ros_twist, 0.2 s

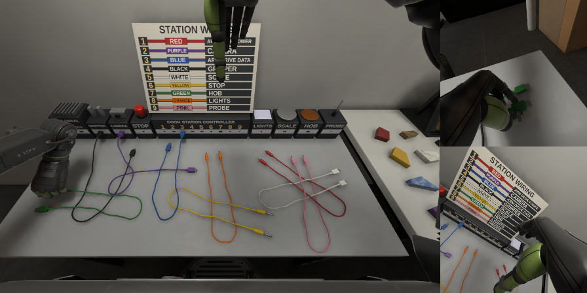R 427 2 1265, 0 0 -100, 100 0 0, 96, tips 15 -12 123, 21 106 124, 4 106 125, -13 107 122, -28 104 102. L 348 569 864, 0 42 -91, 100 5 2, 4, tips 15 -32 124, 16 -59 125, 6 -44 71, -10 -40 62, -21 -40 56. Base. Head 0 51. Camera 99 3 1414, 62 0 -78, 0 -100 0

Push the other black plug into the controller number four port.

right_twist: {linear: {x: -0.002, y: 0.000, z: 0.001}, angular: {x: 0.00, y: 0.00, z: 0.00}}
right_gripper: {position: 0.096}
right_thumb: {thumb_x: 0.000, thumb_y: 0.000, thumb_z: 0.000}
right_index: {index_x: 0.000, index_y: 0.000, index_z: 0.000}
right_middle: {middle_x: 0.000, middle_y: 0.000, middle_z: 0.000}
right_ring: {ring_x: 0.000, ring_y: 0.000, ring_z: 0.000}
right_little: {little_x: 0.000, little_y: 0.000, little_z: 0.000}
left_twist: {linear: {x: 0.042, y: -0.187, z: 0.079}, angular: {x: 0.03, y: 0.00, z: -0.54}}
left_gripper: {position: 0.000}
left_thumb: {thumb_x: 0.000, thumb_y: 0.000, thumb_z: 0.000}
left_index: {index_x: 0.000, index_y: 0.000, index_z: 0.000}
left_middle: {middle_x: 0.000, middle_y: -0.001, middle_z: -0.008}
left_ring: {ring_x: 0.000, ring_y: 0.000, ring_z: -0.008}
left_little: {little_x: -0.002, little_y: 0.000, little_z: -0.008}
cmd_vel: {linear: {x: 0.000, y: 0.000}, angular: {z: 0.00}}
head: {pan: 0.00, tilt: 0.00}
